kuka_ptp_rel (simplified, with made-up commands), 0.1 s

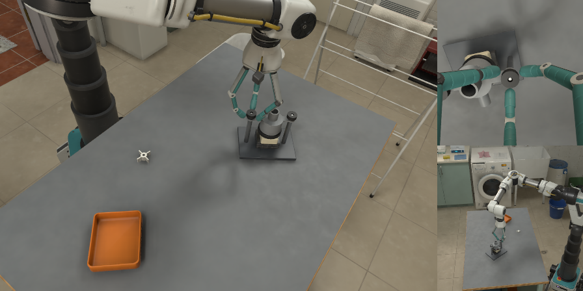R joints 11 99 -27 98 -84 73 65, 384 -533 121, 0 0 -100, -48 88 0, 30, tips 0 -22 199, 18 11 200, -18 11 200. Torso joints 427. Base. Camera 64 -1062 706, 27 59 -76, 94 -34 7

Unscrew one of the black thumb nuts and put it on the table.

PTP_REL {A1 -0.38, A2 0.17, A3 0.09, A4 0.08, A5 0.11, A6 -0.28, A7 11.48}
GRIP(29.9)
